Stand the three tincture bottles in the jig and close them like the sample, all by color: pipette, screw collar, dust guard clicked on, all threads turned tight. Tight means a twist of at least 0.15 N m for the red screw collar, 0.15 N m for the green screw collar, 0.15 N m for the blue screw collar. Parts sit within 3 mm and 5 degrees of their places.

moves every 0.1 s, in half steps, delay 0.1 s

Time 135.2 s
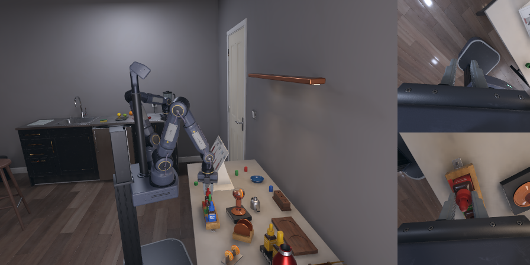C515 R508676564499600500593500464028e475547557 L433622734501600500577500436025e384544676

R498500500500600500500
R498500500500600500500
R498500500500602500500
R498500500500598500500
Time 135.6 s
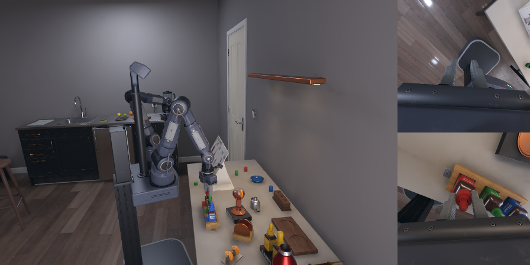C515 R508677564500600500541500409028e475547561 L433622734501600500577500436025e384544676

R498500500500600500500e509498535
R498500500500602500500
R498500500500602500500
R498500500500600500500
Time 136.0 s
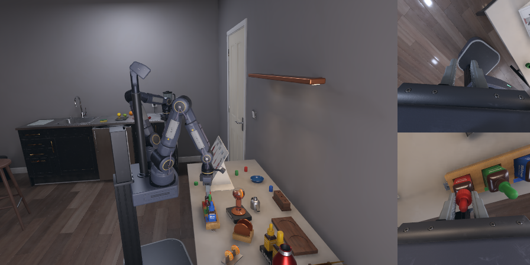C515 R508677564500600500467500406028e477546568 L433622734501600500577500436025e384543676

R498500500500602502500
R498502502500602502500
R498502502500600500500
R498502500500600500500
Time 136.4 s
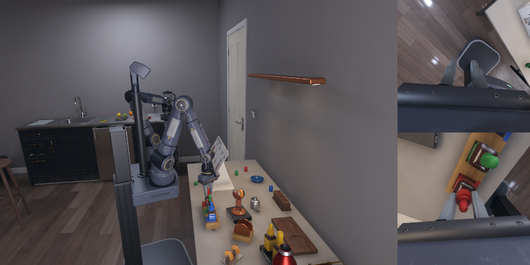C515 R508677564500600500415500447028e478547574 L433622734501600500577500436025e384543676

R498502500500602500500
R498502500500602500500
R498502500500602500500
R498502500500598500500
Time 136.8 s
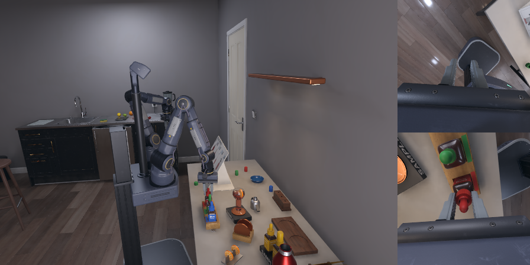C515 R508677564500600500402500521028e480548584 L433622734501600500577500436025e384543676

R498502500500592500500
R498502500500576502500
R500502500500554502500
R498502500500524500500
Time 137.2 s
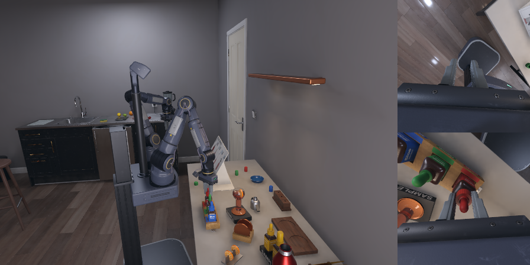C515 R508677564500600500435500576028e482551594 L433622734501600500577500436025e384543676

hold
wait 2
R500502500500498500511
hold
hold
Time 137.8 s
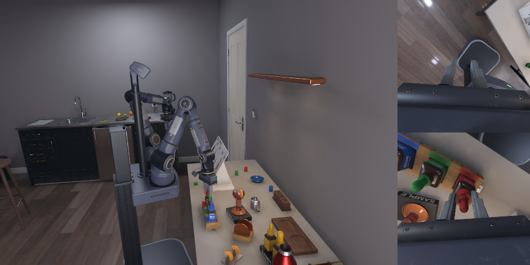C515 R508677564500600500439500580028e482551595 L433622734501600500577500436025e384543676

hold
R498500500
hold
R496498499500476500500
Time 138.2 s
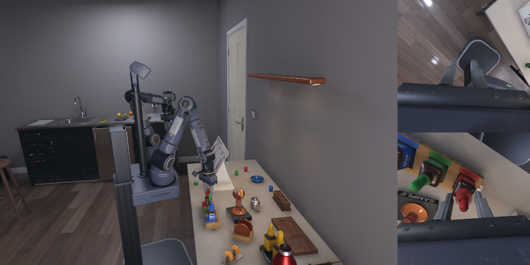C515 R508677564500600500439500579039e482551595 L433622734501600500577500436025e384543676

R498500498500436502500
R498500498502410500500
R498498498502400500500
R498498500500400500500
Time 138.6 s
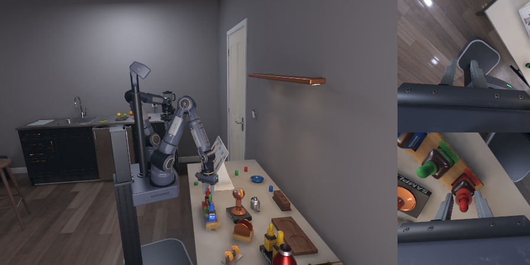C515 R508677564500600500412500548039e481549589 L433622734501600500577499436025e384543676

R500500500500400500500
R498500500500400500500
R498498500500402500500
R498498500500400500500
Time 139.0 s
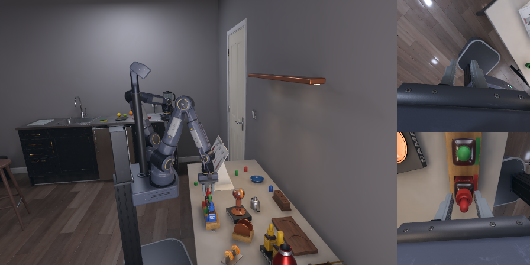C515 R508677564500600500406500465039e479547577 L433622734501600500577500436025e384543676

R500500498500400500500
R498500500500402500500
R498498500500402500500
R498498500502400500500
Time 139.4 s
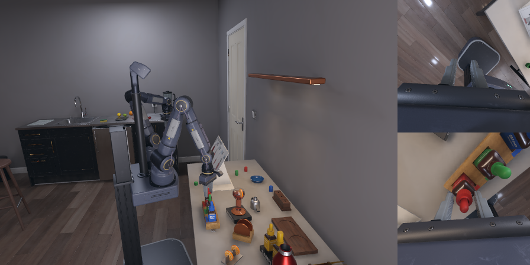C515 R508677564500600500457500410039e477546568 L433622734501600500577500436025e384543676

R498500500502402500500
R498500500500404500500
R500500500500402500500
R500498500500400500500
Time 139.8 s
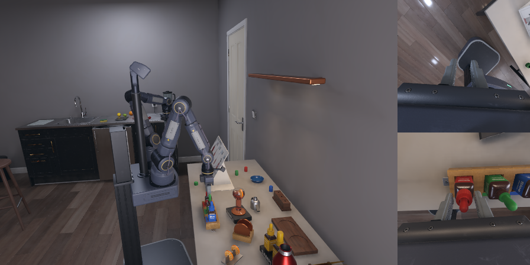C515 R508677564500600500522500402039e476547563 L433622734501600500577500436025e384543676

R498498498500402500500
R498500500500400500500
R498500500500400500500
R498498500500400500500
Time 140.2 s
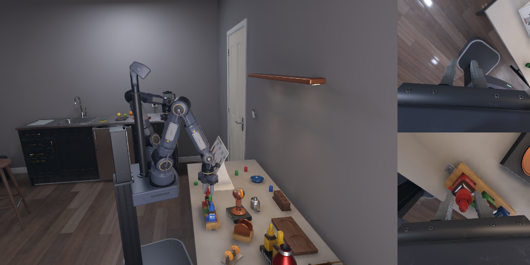C515 R508677564500600500588500453039e475548556 L433622734501600500577500436025e384543676

R498498500500402500500
R498500500502408500500
R498500500502424500500
R500500500500446498500
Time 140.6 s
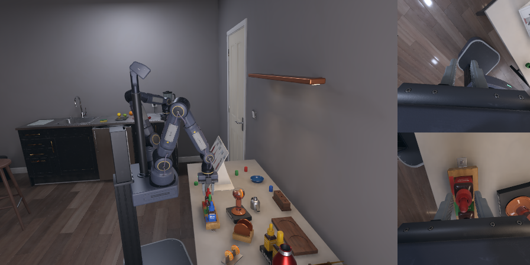C515 R508677564499600500599501515039e475548553 L433622734501600500577500436025e384543676

R500498500500476498500
hold
R498500500500500500500
R498500500500500500461
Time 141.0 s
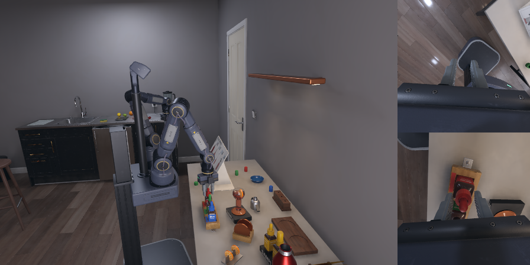C515 R508677564500600500592500538039e474548552 L433622734501600500577500436025e384543676

hold
hold
hold
hold
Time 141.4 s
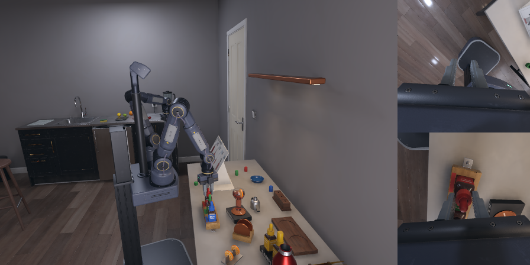C515 R508677564500600500592500538028e474548552 L433622734501600500577500436025e384543676

hold
R500500500500524500500
R500500500500564500500
R498500500500592500500e503496523
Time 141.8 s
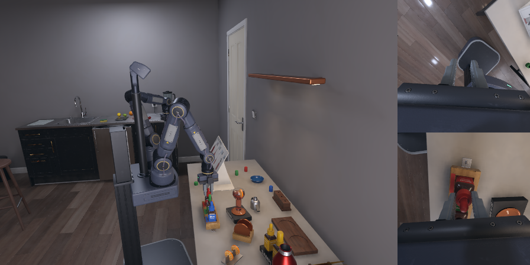C515 R508677564500600500597500525028e474548553 L433622734501600500577500436025e384543676

R498500500500602500500
R498500500500602502500
R498500500500600502500
R498500500500600500500
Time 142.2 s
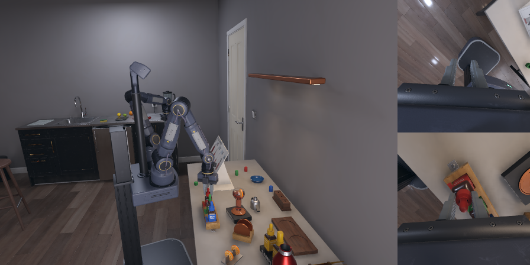C515 R508677564500600500588500452028e475548557 L433622734501600500577500436025e384544676

R498500500500602500500
R498500500500600502500
R498500500500600500500
R498500500500600500500
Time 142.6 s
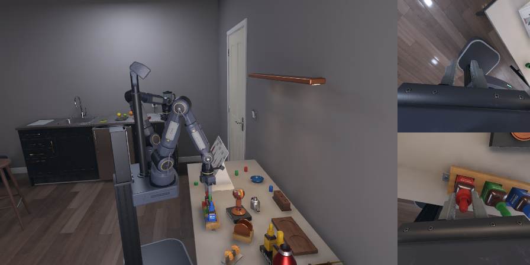C515 R508677564500600500519500402028e476547563 L433622734501600500577500436025e384543676

R498500500500600500500
R498500500500600500500
R498500502500598500500
R498500502500600500500
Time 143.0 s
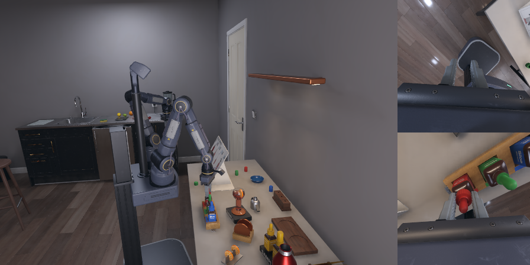C515 R508677564500600500454500411028e477547568 L433622734501600500577500436025e384543676

R498500500500600500500
R498500500502598500500e509504543
R498500500500600500500
R500500500500600500500
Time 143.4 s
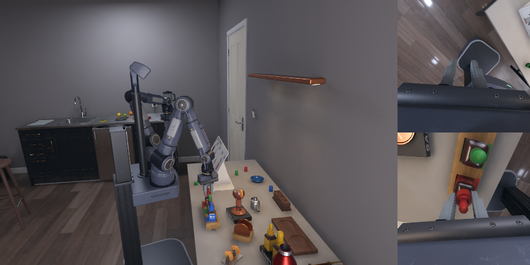C515 R508677564500600500403500477028e479547580 L433622734501600500577500436025e384544676

R498500500500600500500
R498500500500592500500
R498500500500580500500
R498500500500556500500
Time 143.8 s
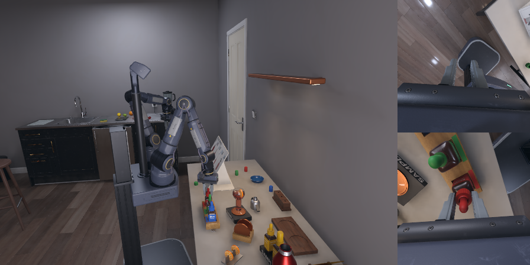C515 R508677564500600500410500544029e481549589 L433622734501600500577500436025e384544676

R498500500500524500500
hold
hold
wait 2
R498500498500518500500
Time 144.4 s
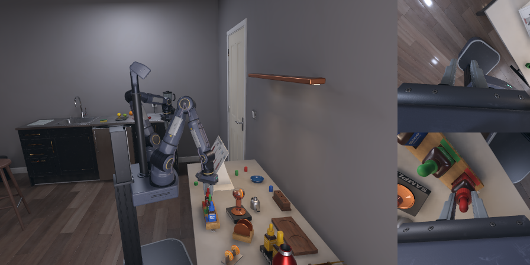C515 R508677564500600500415500553027e481550590 L433622734501600500577500436025e384544676

R498500498500534500500
R498500500500528500500
hold
hold
